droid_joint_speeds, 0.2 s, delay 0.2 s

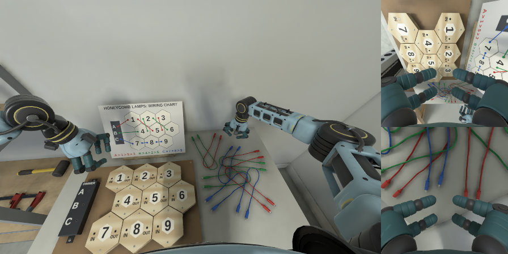R joints 73 43 -90 69 81 -74 -32, 559 -295 95, 2 -1 -100, 51 86 0, 24, tips 19 -20 110, 19 20 109, -19 20 109, -19 -20 109. L joints 128 83 -124 127 -75 82 42, 366 270 274, 0 -23 -97, 100 0 1, 24, tips 19 20 109, 19 -20 109, -19 -20 109, -19 20 109. Torso joints 773. Base. Head -5 48. Camera 128 -6 671, 67 -6 -74, -9 -100 0

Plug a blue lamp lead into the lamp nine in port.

[-0.23, 0.07, 0.02, -0.14, -0.04, 0.21, 0.28, 0.79, 0.000, 0.000, 0.000, 0.000, 0.000, 0.000, 0.000, 0.000, 0.000, 0.000, 0.000, 0.000, -0.01, 0.00, -0.01, -0.02, 0.00, 0.00, -0.02, 0.79, 0.000, 0.000, 0.000, 0.000, 0.000, 0.000, 0.000, 0.000, 0.000, 0.000, 0.000, 0.000, 0.000, 0.002, 0.000, 0.00, 0.00, 0.00]
